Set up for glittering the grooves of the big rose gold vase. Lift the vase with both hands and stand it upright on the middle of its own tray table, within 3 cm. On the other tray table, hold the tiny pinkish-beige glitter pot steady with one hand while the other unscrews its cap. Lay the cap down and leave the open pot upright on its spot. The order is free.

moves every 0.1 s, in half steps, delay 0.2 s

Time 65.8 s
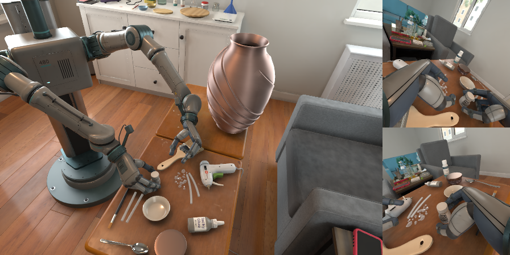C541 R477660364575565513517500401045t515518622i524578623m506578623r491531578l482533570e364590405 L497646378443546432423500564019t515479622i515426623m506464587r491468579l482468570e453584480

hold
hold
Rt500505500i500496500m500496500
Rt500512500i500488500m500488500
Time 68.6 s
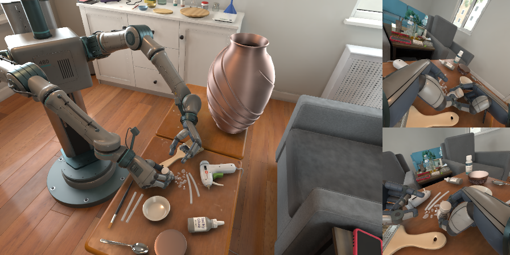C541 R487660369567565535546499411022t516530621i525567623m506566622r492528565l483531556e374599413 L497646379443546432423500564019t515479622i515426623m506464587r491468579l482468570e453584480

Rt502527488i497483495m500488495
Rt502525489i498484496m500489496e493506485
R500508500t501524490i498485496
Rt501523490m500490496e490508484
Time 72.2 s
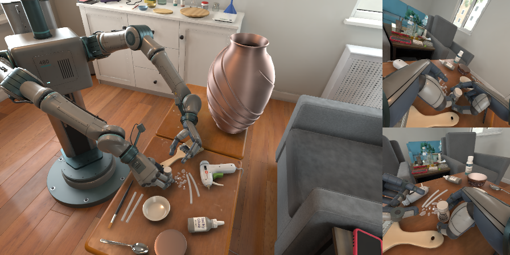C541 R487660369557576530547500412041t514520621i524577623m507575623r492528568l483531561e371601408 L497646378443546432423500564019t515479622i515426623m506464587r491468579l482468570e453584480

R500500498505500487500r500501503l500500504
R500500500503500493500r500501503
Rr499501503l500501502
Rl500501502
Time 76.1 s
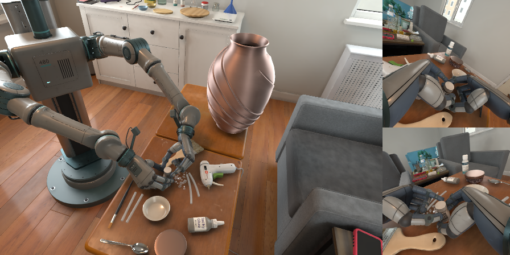C541 R487660369568566532542501409039t515521622i524574623m507574623r491531578l482533570e363608399 L489653369435549442433500574017t515478622i516427622m506464587r491469578l482468570e450594471

R502500500t500505500i500496500m500494500 Lt500495500i499501500
R504500499 L500502498
Rt500505500m500494500
Rt500504500i500497500m500494500 Lt500496500i500502500
Rt500501500i500497500m500497500
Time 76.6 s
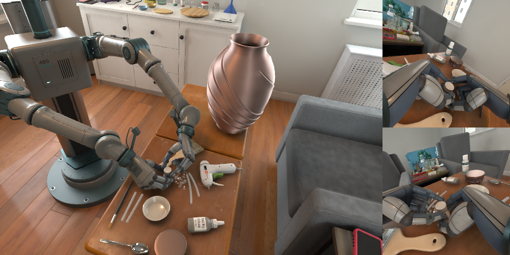C541 R487660368568566532542501409032t515524622i524571623m507570623r491531578l482533570e363609399 L489653369435549442433500574013t515474622i515428622m506464587r491469578l482468570e450594471

Rt500499500i500497500m500499499 Lt500497500
Ri500497500 Lt500496500
R500500500500502500500i500496500 L500500500500498500500t500502500
R500500502500512500500t501511497m499493498r500500499l501500500e506478509 L498500502500490500500
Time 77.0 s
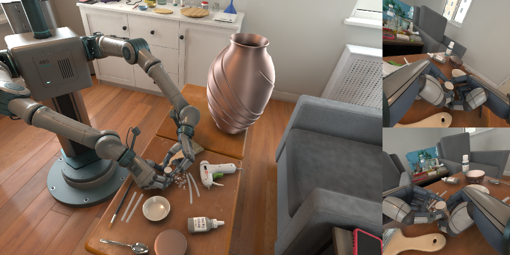C541 R487660368568566532542501409028t515525622i524568623m507568623r491531578l482533570e364609400 L489653369435549442433500574009t515471622i515429622m506464587r491469578l482468570e450594471

R499498504500524500500t503529489i498487496m499484494r500499496l501499497e511470512 L497500505500480500500t500490496i501507499m500500499r500500498l501500499e504464520
R499496504500530500500t506543478i497479493m499477490l501499496 L497502505500476500500t503472489i504525494m500502496r500501496l501500497
R499498504500534500500t506545474i497476491m499476488r500499496l502499496 L495500503500472500500t506459478i507539484r500501496l502501496
R499500504500538500500i497475491m497475487r500499496l502500496 L496500501500466500500t506459475i507543479m500502496r500501496l502501496
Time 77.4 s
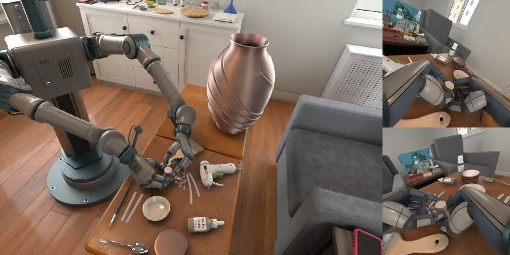C541 R487660369571566524531500405023t515527621i524566623m506565622r491531576l482532568e365605401 L489653369441548435426500567006t515468621i515432622m506464586r491469578l482468570e450590473

R499500506500540500500r500499496l502500496 L496498501500466500500t507459474i507544478m500502496r500501496l502500496
R499500506500526498500t508542475m498473486r500499496l501499496 L498498502500478500500m500502496r500501496l501501496e506486517
Rt508533484i495481494m497478490l501500498 L502500500t508468483i505535486m500501497
R500500500502500500500t504511497i498494499m498491497r500500501l500500501 L505500497500500498500t504489496i501513497m500499501r500500501l500500501
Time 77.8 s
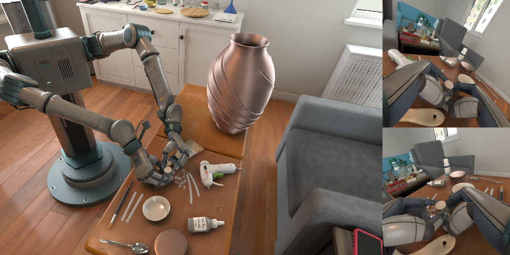C541 R487660369575566504505500400022t511530620i526566623m509568623r492530572l484531563e368603405 L488653369457548424413499549001t512465620i517433622m506467581r492470573l483469564e451583478

R500500500502496500500t502498500i500501500m499500499r500501502 L505500497500504498500t502501500i500499500m500499503r500499502
R498500500500494500500t502496500i501503500m500502499l500500502 L506500499500506500500t502503500i500497500r500499502l500500503
R498500500500494500500t502495500i500504500m500504499 L504498497500508500500t501503500i500497500l500500502
R500500498502494500500t502491501i499508500m499507500r500501502l499500502 L502500498500508500500i500498500
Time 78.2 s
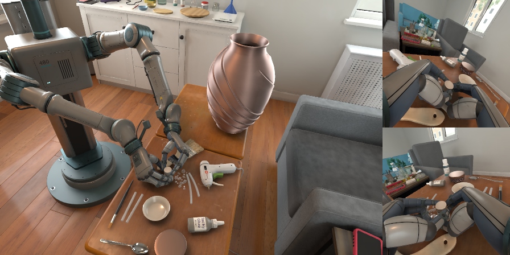C541 R487660369575566505506500400026t511528621i526569623m508570623r492530573l483531563e369603406 L489653369457549424413500549004t512467620i517431623m506466582r492470574l483469564e452583479

R500500498502494500500t502493501i498507500m499505500r500501503l499501506 L502500500498506500500
R500500498t502496501i499502500m499502500 L502500500t501506501i499500500m500499501r500500501l500499502
Ri499499500r499500503l500501505 Lt501507501i499501500m500499502r500500502
Rm499499500 Lt502506501i499500500m500499503r500499502l500499503
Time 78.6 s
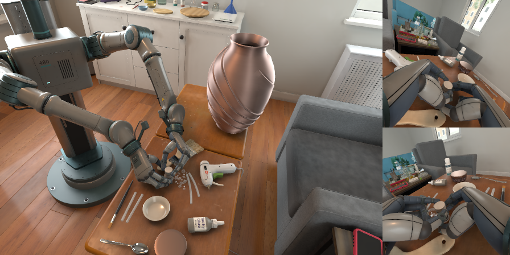C541 R487660369575566508510501401040t514521621i525576623m507575623r492531575l483531565e368603405 L489653369453548426416500554007t513470620i517429623m506466582r492470574l483470565e452584479

Lt501504501i499499500m500499503r499499502
R500500500500498500500t500501500 Lm500499502l500499502
R502500500500494500500 L502500500500506500500m500499501l500499502
R502500498500488500500 L502500500500512500500t501501500i500499500m500499501l500499502
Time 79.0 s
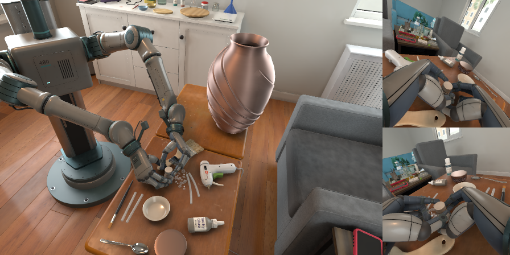C541 R487660369575566509511501401040t515520622i524575623m506575623r491531578l482532570e368603405 L489653369453548426416500554015t514477622i515428623m506465586r491469577l483469568e452585479

R502502498500480500500 L504500499500516500500
R502502498500474500500 L506500499500520500500
R502500498500472500500e489512486 L506500499500524500500
R504500497500472500500 L504502499500524500500
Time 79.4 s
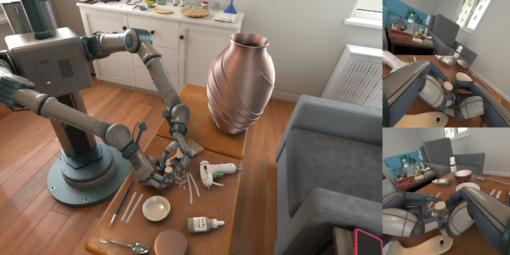C541 R488660369574566517522501402039t515521622i524575623m506575623r491531578l482532570e367603403 L489652369446548431421500562017t515478622i515427623m506464587r491468578l482468569e452587477

R504500497500478500500 L504502499500518500500
R501500496498484500500 L504502499500512500500
L502500500500508500500
R500500500500496500500
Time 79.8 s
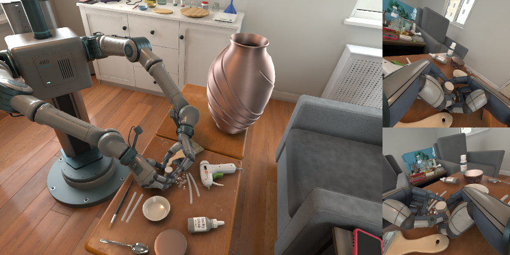C541 R488660369570565529538501407039t515521622i524575623m506575623r491531578l482532570e365607401 L490653369437548440431500572017t515478622i515427623m506464587r491468578l482468569e452593473

hold
hold
Lt500495500i500502500
L500498502
